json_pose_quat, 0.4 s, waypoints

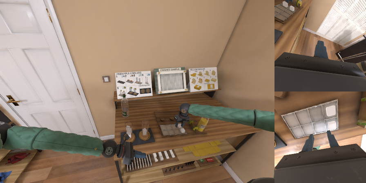R 606 -525 101, 0 0 -100, -15 -99 0, 44. L 405 -123 192, -23 -91 -35, -94 12 31, 0. Base. Camera 150 -25 802, 83 -19 -52, -22 -97 0
{"right": {"position": [0.606, -0.525, 0.101], "rotation": [0.001, -0.997, 0.074, 0.000], "gripper": 0.044}, "left": {"position": [0.405, -0.123, 0.192], "rotation": [0.503, 0.605, -0.554, 0.271], "gripper": 0.000}, "base": [0.000, 0.000, 0.000]}

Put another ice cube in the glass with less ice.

{"right": {"position": [0.600, -0.575, 0.077], "rotation": [0.000, -0.997, 0.075, -0.001]}, "left": {"position": [0.405, -0.124, 0.192]}}
